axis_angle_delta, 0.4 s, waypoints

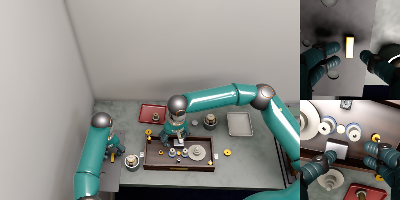R 507 72 886, 1 4 -100, 21 98 4, 38, tips 0 -28 145, 12 27 147, -12 27 147. L 590 311 849, 0 -1 -100, -50 -87 0, 27, tips 0 23 145, 12 -22 146, -12 -22 147. Base. Camera -27 391 1963, 56 -24 -79, -45 -89 -4

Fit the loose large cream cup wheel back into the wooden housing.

right position: 6.9 -5.3 0.4; rotation: -0.03 0.00 1.00 37.6; gripper: 4.0; thumb: 0.0 -0.1 0.0; index: 0.0 0.1 0.0; middle: 0.0 0.1 0.0
left position: 0.0 0.0 0.0; gripper: 2.8; thumb: 0.0 0.0 0.0; index: 0.0 0.0 0.0; middle: 0.0 0.0 0.0
base: 0.0 0.0 0.0
